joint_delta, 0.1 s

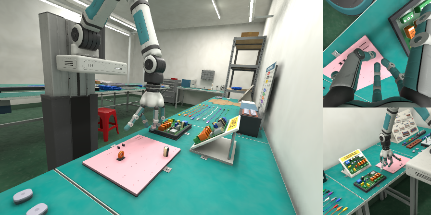R joints 3 43 113 1 23 -5, 529 -23 59, 0 1 -100, 100 1 0, 20, tips 0 -18 147, 113 -37 129, 11 15 147, -10 15 147, -110 -36 132. Torso joints 781. Base. Camera 850 -523 275, -47 86 -22, 86 50 9

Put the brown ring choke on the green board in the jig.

R560510477491518453501t500500500i500500500m500500500r499500500l497499497 B500500500
